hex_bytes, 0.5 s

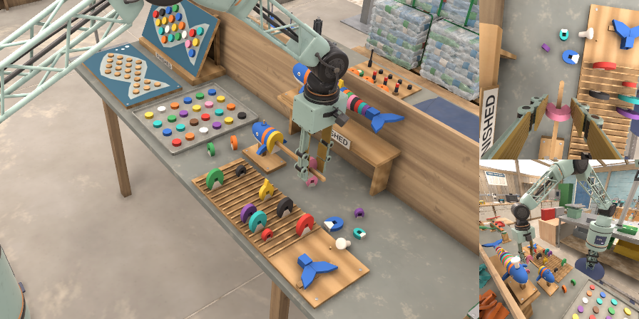R 208 921 1087, 0 100 -1, -81 0 -58, 54. Base. Camera 1027, 0 63 77, 100 0 0

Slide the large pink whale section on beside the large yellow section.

3FC804806800800800C18800800800
